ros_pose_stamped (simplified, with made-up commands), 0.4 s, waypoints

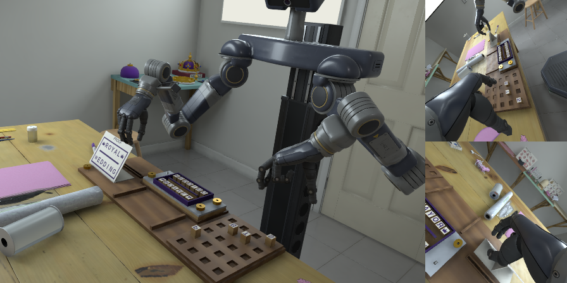R 500 -202 154, 0 0 -100, 96 28 0, 32, tips 15 23 124, 24 70 125, 6 70 125, -10 40 66, -22 39 59. L 416 330 184, 0 0 -100, -31 95 0, 96, tips 15 12 123, 23 -104 125, 6 -106 126, -10 -40 66, -21 -39 59. Base. Camera 1062 742 530, -66 -69 -32, -74 66 10
right_pose: {position: {x: 0.5004, y: -0.2019, z: 0.1544}, orientation: {x: -0.600, y: -0.800, z: 0.002, w: 0.000}}
right_gripper: {position: 0.0318}
right_thumb: {thumb_x: 0.0148, thumb_y: 0.0234, thumb_z: 0.1243}
right_index: {index_x: 0.0235, index_y: 0.0699, index_z: 0.1254}
right_middle: {middle_x: 0.0064, middle_y: 0.0705, middle_z: 0.1252}
right_ring: {ring_x: -0.0100, ring_y: 0.0402, ring_z: 0.0657}
right_little: {little_x: -0.0217, little_y: 0.0386, little_z: 0.0591}
left_pose: {position: {x: 0.4160, y: 0.3302, z: 0.1845}, orientation: {x: 0.158, y: -0.988, z: 0.001, w: 0.000}}
left_gripper: {position: 0.0960}
left_thumb: {thumb_x: 0.0154, thumb_y: 0.0121, thumb_z: 0.1231}
left_index: {index_x: 0.0235, index_y: -0.1045, index_z: 0.1247}
left_middle: {middle_x: 0.0061, middle_y: -0.1060, middle_z: 0.1255}
left_ring: {ring_x: -0.0099, ring_y: -0.0404, ring_z: 0.0658}
left_little: {little_x: -0.0212, little_y: -0.0392, little_z: 0.0594}
base: {forward: 0.0000, left: 0.0000, turn_left: 0.000}

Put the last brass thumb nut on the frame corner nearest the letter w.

right_pose: {position: {x: 0.5492, y: -0.2855, z: 0.1543}, orientation: {x: -0.375, y: -0.927, z: 0.001, w: 0.002}}
right_gripper: {position: 0.0324}
right_thumb: {thumb_x: 0.0150, thumb_y: 0.0241, thumb_z: 0.1244}
right_middle: {middle_x: 0.0063, middle_y: 0.0709, middle_z: 0.1256}
right_ring: {ring_x: -0.0101, ring_y: 0.0408, ring_z: 0.0649}
right_little: {little_x: -0.0214, little_y: 0.0387, little_z: 0.0589}
left_pose: {position: {x: 0.4160, y: 0.3301, z: 0.1845}, orientation: {x: 0.157, y: -0.988, z: 0.001, w: 0.000}}
left_thumb: {thumb_x: 0.0152, thumb_y: 0.0115, thumb_z: 0.1233}
left_index: {index_x: 0.0229, index_y: -0.1059, index_z: 0.1241}
left_middle: {middle_x: 0.0064, middle_y: -0.1053, middle_z: 0.1255}
left_ring: {ring_x: -0.0099, ring_y: -0.0409, ring_z: 0.0654}
left_little: {little_x: -0.0209, little_y: -0.0391, little_z: 0.0595}
base: {forward: 0.0000, left: 0.0001, turn_left: 0.000}
